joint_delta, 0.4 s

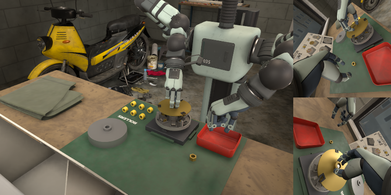R joints 132 15 65 105 51 -1 -23, 506 5 113, 2 -2 -100, 90 43 1, 19, tips 13 23 104, 20 55 105, 4 55 105, -9 36 47. L joints 136 31 32 80 15 -47 -78, 578 183 128, 0 0 -100, -43 90 0, 17, tips 13 -19 104, 13 -60 106, 6 -36 62, -9 -34 55. Torso joints 631. Base. Camera 1122 312 519, -72 -49 -49, -57 82 1

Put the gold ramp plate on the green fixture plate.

R500478490367496422417486t502527489i497486495m500486493r500500500 L498499500497499499500500t500500500i500500500m500500500r500500500 B500500500
